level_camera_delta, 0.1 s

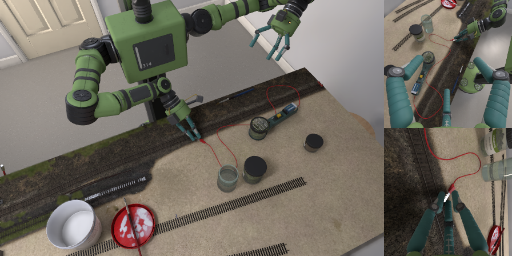R -17 856 543, 54 70 -46, 52 -71 -47, 20. L 226 615 707, -53 65 -55, -85 -42 31, 102. Camera 875, -3 83 56, 100 4 0

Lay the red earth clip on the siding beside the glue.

R498505492500501501501 L501501498500500500500
